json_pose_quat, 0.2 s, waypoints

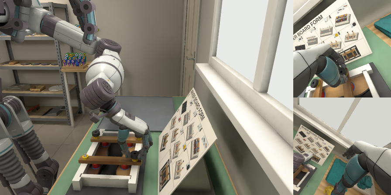R 497 -463 532, 0 0 -100, 100 0 0, 119, tips 21 -14 152, 30 130 154, 6 130 155. L 622 -257 107, -1 0 -100, -99 -14 1, 22, tips 22 -35 153, 34 -76 154, 8 -80 155. Base. Camera 699 -873 561, -5 93 -36, 100 5 -1
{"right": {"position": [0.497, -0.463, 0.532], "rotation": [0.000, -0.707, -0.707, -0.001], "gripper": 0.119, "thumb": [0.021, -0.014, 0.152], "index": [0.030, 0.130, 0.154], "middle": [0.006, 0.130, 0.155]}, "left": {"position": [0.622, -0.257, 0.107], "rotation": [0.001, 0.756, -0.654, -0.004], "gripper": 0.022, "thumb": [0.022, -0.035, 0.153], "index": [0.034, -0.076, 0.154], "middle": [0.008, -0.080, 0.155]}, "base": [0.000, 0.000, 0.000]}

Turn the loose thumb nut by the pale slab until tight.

{"right": {"position": [0.498, -0.462, 0.533], "rotation": [0.000, -0.707, -0.707, 0.000]}, "left": {"position": [0.623, -0.256, 0.108], "rotation": [0.004, 0.310, -0.951, 0.001], "gripper": 0.008, "thumb": [0.024, -0.062, 0.144], "index": [0.032, -0.065, 0.150], "middle": [0.008, -0.068, 0.151]}}
